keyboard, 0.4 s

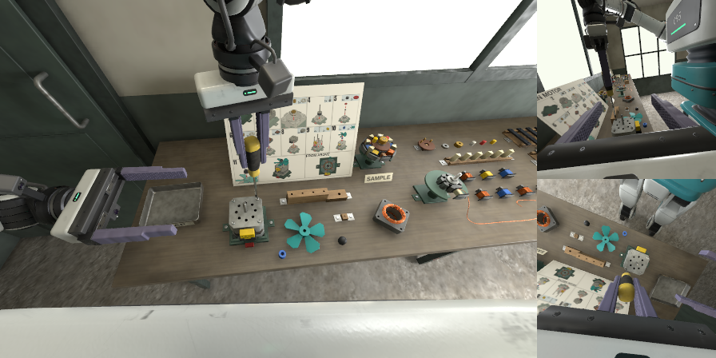R -32 288 262, 0 100 0, -95 0 -32, 28. L -179 316 184, 99 5 10, 10 0 -100, 112. Base. Head -1 54. Camera 1354, 0 81 59, 100 0 0

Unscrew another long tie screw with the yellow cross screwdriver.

R> a1 f1 e48 x28
